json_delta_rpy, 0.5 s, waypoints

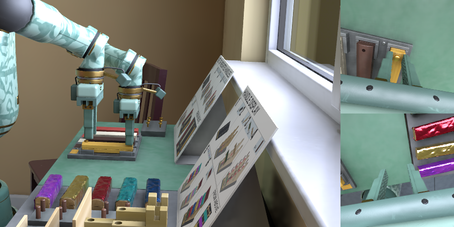R 339 -328 126, 0 0 -100, -23 -97 0, 39. L 463 -139 54, 1 0 -100, -23 -97 0, 19. Camera 235 -1672 460, 21 95 -21, 98 -21 4

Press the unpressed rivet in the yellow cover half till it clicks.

{"right": {"position": {"x": 0.0, "y": 0.2, "z": 0.2}}, "left": {"position": {"x": 0.9, "y": 6.8, "z": 8.9}}}
